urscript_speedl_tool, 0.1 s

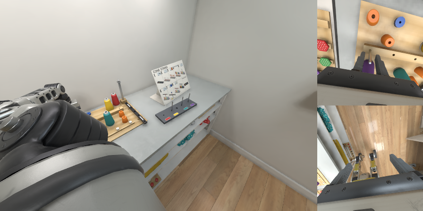R 352 162 15, 0 100 0, 65 0 -76, 110. L -510 469 458, 0 100 0, 78 0 63, 30. Base. Head 49 38. Camera 554, 0 62 79, 100 0 0

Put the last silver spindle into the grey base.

speedl(in_tool([0.000, 0.000, 0.000, 0.00, 0.00, 0.00]), a=5) # right
rq_move(0) # right
speedl(in_tool([0.000, 0.000, 0.000, 0.00, 0.00, 0.00]), a=5) # left
rq_move(242) # left
set_base([0.000, 0.000, 0.00])
set_head([0.00, 0.00])
